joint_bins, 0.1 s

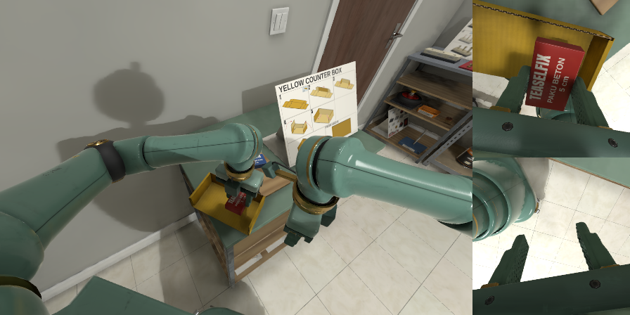R joints 78 23 -77 125 125 -131 67, 339 -57 143, 0 0 -100, 98 -20 0, 59. L joints 68 28 -73 111 111 -126 110, 409 89 83, -1 -1 -100, -20 -98 1, 50. Torso joints 324. Base. Head 16 47. Camera 148 22 540, 65 19 -73, 28 -96 0

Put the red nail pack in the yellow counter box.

128 128 128 128 128 128 128 138 118 127 131 126 118 129 123 92 128 128 128 128 128 128
